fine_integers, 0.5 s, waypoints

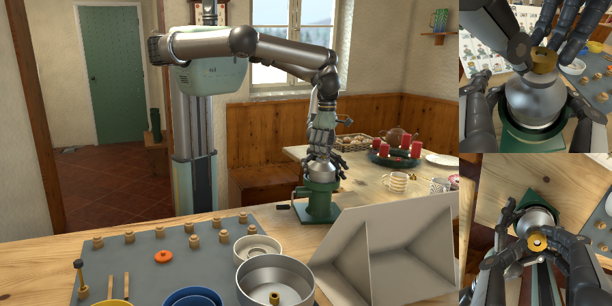R 590 86 244, 3 -3 -100, 7 -100 3, 31, tips 0 -22 145, 23 17 145, 0 26 147, -23 17 145. L 588 86 172, 66 -68 -33, -72 -70 1, 84, tips 0 52 145, 23 -78 145, 0 -49 147, -23 -78 145. Base. Camera 1231 -857 607, -74 60 -31, 63 77 -2
59010,8638,24418,31121,1099,453,3051,0,-2225,14492,2303,1690,14509,0,2596,14735,-2303,1704,14506,58813,8554,17184,20749,-8721,14616,8390,0,5236,14508,2303,-7806,14467,0,-4924,14666,-2303,-7774,14487,0,0,0

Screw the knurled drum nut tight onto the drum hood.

58925,8555,24310,28519,-12780,571,1504,0,-1521,14286,2303,1657,14501,0,1195,14312,-2303,1633,14491,58804,8633,17166,20833,-8793,14508,6957,0,2802,14302,2303,-7837,14460,0,-1348,14074,-2303,-7784,14479,-28,-17,1
